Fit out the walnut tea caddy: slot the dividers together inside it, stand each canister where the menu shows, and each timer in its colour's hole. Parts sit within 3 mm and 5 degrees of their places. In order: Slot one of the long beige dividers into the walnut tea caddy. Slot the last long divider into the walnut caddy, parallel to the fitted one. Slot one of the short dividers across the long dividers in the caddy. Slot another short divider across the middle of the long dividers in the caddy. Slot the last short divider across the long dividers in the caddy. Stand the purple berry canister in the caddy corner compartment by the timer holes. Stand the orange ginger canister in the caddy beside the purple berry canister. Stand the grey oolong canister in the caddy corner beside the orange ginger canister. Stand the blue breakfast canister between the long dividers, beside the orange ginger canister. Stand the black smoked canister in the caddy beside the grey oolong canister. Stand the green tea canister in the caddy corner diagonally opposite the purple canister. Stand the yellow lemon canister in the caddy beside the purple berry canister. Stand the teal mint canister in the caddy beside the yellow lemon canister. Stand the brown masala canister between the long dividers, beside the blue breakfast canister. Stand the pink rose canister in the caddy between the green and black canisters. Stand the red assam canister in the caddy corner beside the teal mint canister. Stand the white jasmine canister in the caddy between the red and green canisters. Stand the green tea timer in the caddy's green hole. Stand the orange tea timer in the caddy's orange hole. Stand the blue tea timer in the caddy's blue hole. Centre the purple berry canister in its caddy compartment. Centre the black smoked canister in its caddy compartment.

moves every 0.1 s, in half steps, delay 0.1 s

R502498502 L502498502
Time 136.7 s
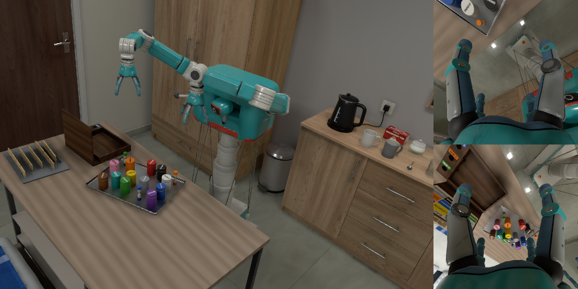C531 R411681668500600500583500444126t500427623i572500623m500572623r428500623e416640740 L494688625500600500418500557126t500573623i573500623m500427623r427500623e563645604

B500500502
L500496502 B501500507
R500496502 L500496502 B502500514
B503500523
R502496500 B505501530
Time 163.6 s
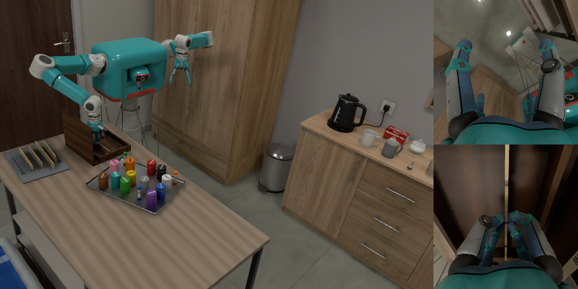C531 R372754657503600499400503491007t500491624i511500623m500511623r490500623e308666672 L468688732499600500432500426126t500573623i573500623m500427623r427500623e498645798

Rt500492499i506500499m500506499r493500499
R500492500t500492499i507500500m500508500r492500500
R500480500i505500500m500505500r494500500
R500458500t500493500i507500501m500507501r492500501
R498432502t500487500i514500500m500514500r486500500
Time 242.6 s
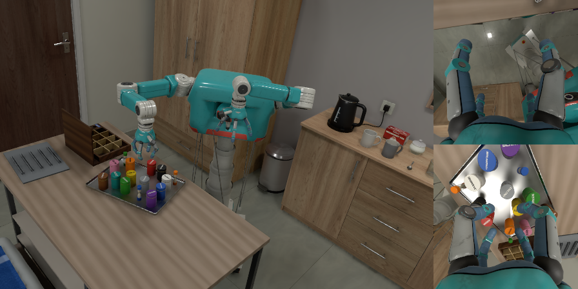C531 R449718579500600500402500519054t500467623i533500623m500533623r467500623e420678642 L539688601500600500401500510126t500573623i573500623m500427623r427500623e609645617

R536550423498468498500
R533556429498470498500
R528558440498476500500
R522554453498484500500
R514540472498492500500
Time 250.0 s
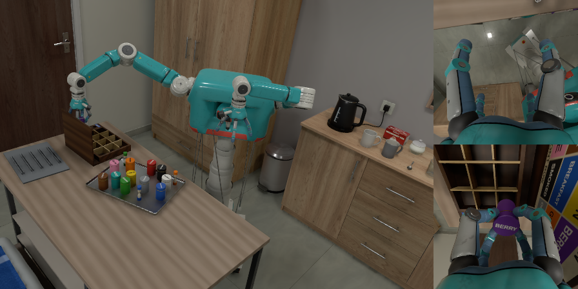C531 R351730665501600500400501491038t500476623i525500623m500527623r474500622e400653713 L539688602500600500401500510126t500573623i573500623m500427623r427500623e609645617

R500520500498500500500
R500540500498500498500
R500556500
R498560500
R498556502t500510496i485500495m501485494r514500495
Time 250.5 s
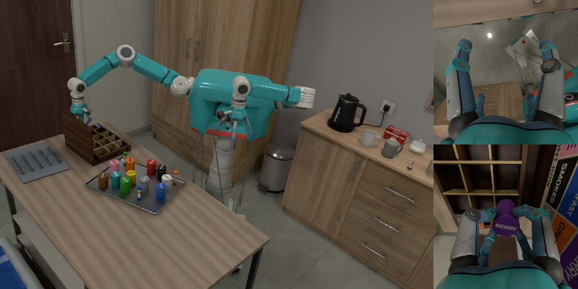C531 R351740664502600499400501491038t500476623i525500623m500527623r474500622e398657710 L539688602500600500401500510126t500573623i573500623m500427623r427500623e609645617

R500540502t500504499i495500499m500495499r505500499
R502524502t500499500i501500500m500501500r499500500
R500508502t500498500i502500500m500502500r498500500
R500500502t500497500i503500500m500503500r497500500
Rt500496500i504500500m500504500r496500500
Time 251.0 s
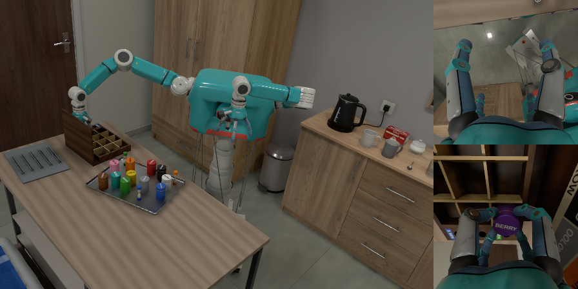C531 R351748665501600499400501491042t500474623i527500623m500529623r472500623e397660709 L539688602500600500401500510126t500573623i573500623m500427623r427500623e609645617

Rt500494500i504500500m500504500r496500500
Rm500502500r498500500
R500494500i502500500r499500500
R500484500
R500470500t500499500i502500500m500501500r498500500
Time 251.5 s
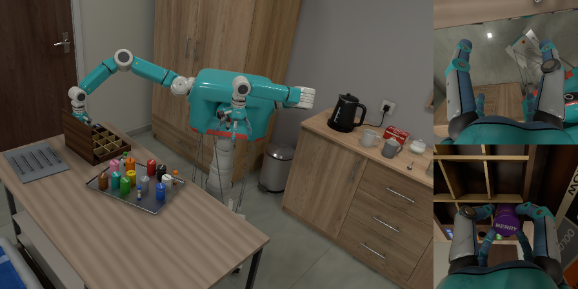C531 R351748665501600499400501491052t500468623i532500623m500533623r468500623e397659709 L539688602500600500401500510126t500573623i573500623m500427623r427500623e609645617

R502452502
R508438499
R528438486
R553450471500502500500
R577468455500504500500
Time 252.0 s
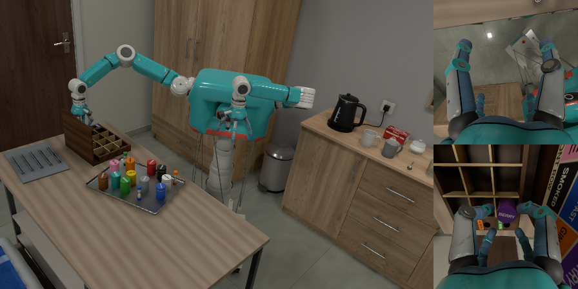C531 R355735662501600499400501492053t500467623i533500623m500533623r467500623e400653713 L539688602500600500401500510126t500573623i573500623m500427623r427500623e609645617

R590482448500504500500
R593492443500504500500
R595498441500504500500
R595500439500504500500
R592498437500504500500
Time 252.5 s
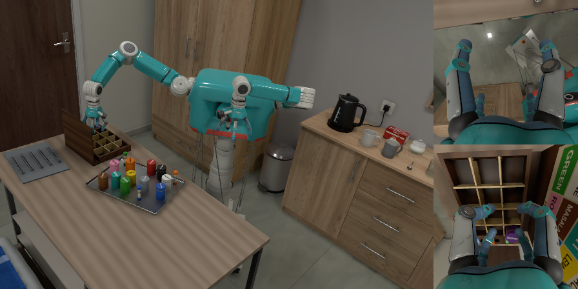C531 R379732648501600499400500495053t500467623i533500623m500533623r466500623e400652712 L539688602500600500401500510126t500573623i573500623m500427623r427500623e609645617

R592498437500504500500
R590498435500504500500
R590498435500504500500e483542446
R590498433500504498500
R590500431500504498500
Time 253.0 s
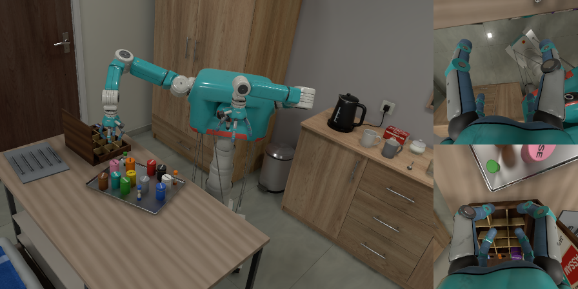C531 R404731630500600499400500498053t500467623i533500623m500533623r466500623e396662699 L539688602500600500401500510126t500573623i573500623m500427623r427500623e609645617

R584508434500504500500
R576516437500504500500
R566526447
R540528468500502500500
R518522487
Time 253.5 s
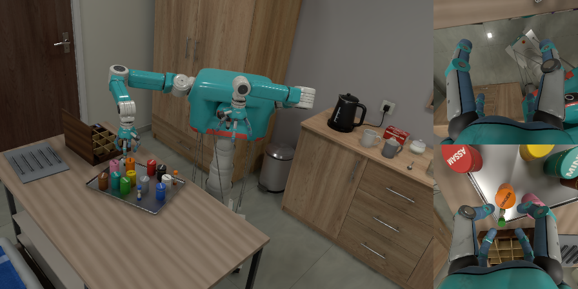C531 R424736614501600500400501501053t500467623i533500623m500533623r466500623e396675680 L539688601500600500401500510126t500573623i573500623m500427623r427500623e609645617

R506514497
R502506500
hold
R498498502
hold
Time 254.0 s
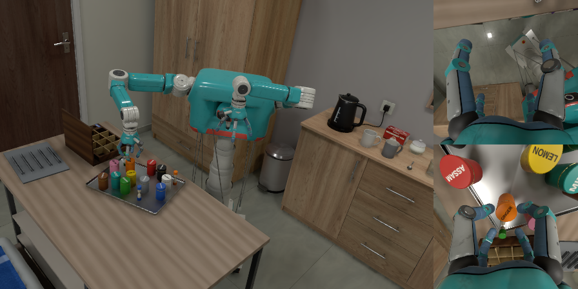C531 R425739613501600500400501502053t500467623i533500623m500533623r466500623e396676679 L539688601500600500401500510126t500573623i573500623m500427623r427500623e609645617

hold
hold
R500506500
R502518500
R502530502
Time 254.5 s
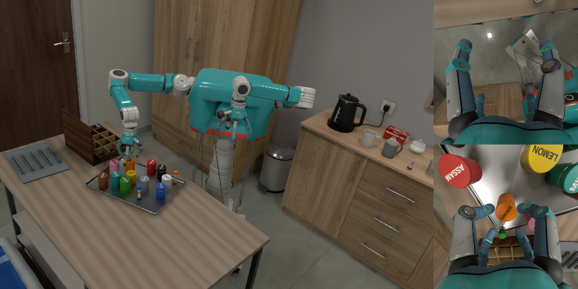C531 R425740613501600500400501502053t500467623i533500623m500533623r466500623e397677679 L539688601500600500401500510126t500573623i573500623m500427623r427500623e609645617

R500536502t500504500i495500500m500496500r504500500
R500530502t500505500i494500500m500495500
R500520502498500500500t500505500m500495500r505500500
R500510502t500505500i494500500m500495500r505500500
Rt500505500i494500500m500495500r504500500
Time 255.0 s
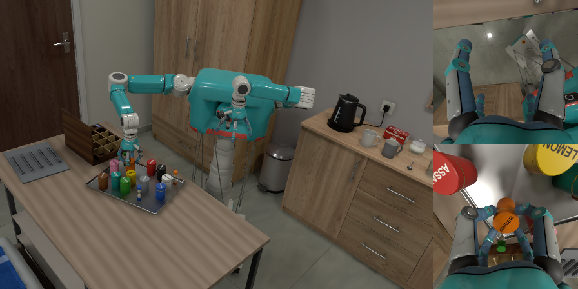C531 R425748613501600499400501502044t500472623i528500623m500529623r471500623e396680679 L539688601500600500401500510126t500573623i573500623m500427623r427500623e609645617

Rt500505500i494500500m500495500r504500500
Rt500503499i495500498m500496499r503500499
R500496502t500508497i488500495m500488496r511500496
R500486502t500513494i481500491m500481492r519500492
R500470502t500514494i479500491m500480491r520500492
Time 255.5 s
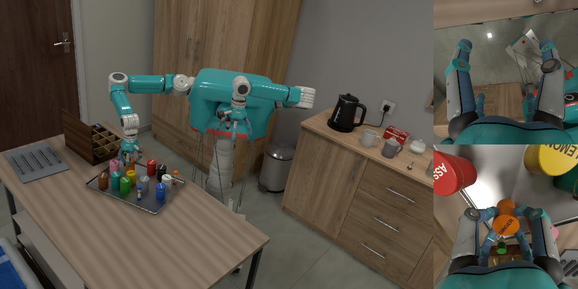C531 R425748613501600499400501502039t500475623i525500623m500527623r473500623e396680679 L539688601500600500401500510126t500573623i573500623m500427623r427500623e609645617

R500446500i480500491
R500428502
R500416502
R497414504
R484420518
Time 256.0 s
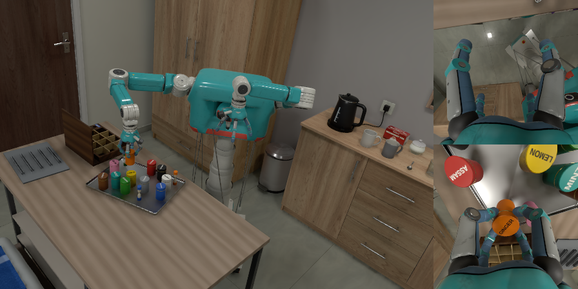C531 R425732613500600499400500502038t500475623i525500623m500526623r474500623e396673681 L539688601500600500401500510126t500573623i573500623m500427623r427500623e609645617

R466434535
R447454556
R433474570
R425486575
R425494575
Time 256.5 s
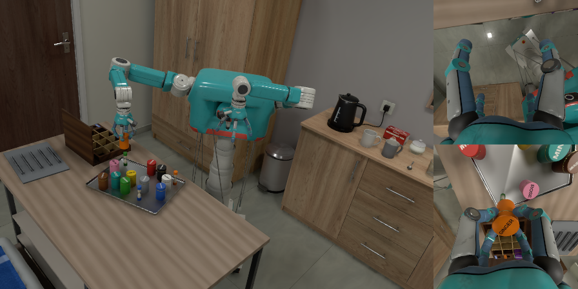C531 R412720625500600499400500502038t500475623i525500623m500526623r474500623e396661699 L539688602500600500401500510126t500573623i573500623m500427623r427500623e609645617

R426496577
R426496577
R423496575
R425498575e523468551
R425498575
